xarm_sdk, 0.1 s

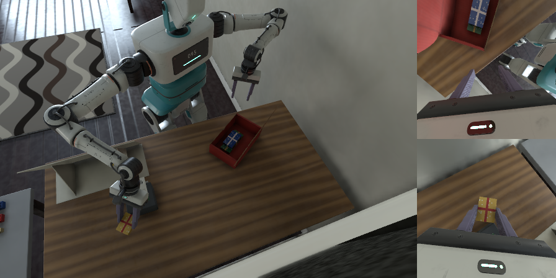R 426 -602 125, 21 -46 -86, -91 -41 0, 51. L 315 183 152, 0 -7 -100, -82 -57 4, 70. Base. Camera 756 -532 1042, -35 39 -85, 70 71 3
right.set_servo_cartesian([426.1, -601.9, 125.0, -180.0, -30.5, -65.8])
right.set_gripper_position(341)
left.set_servo_cartesian([315.3, 182.8, 152.5, 177.8, -3.1, -54.9])
left.set_gripper_position(464)
base.move(0.0, 0.0, 0.0)

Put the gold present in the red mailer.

right.set_servo_cartesian([428.0, -547.8, 123.1, -180.2, -30.0, -65.7])
right.set_gripper_position(322)
left.set_servo_cartesian([315.4, 182.8, 152.4, 177.8, -3.1, -54.9])
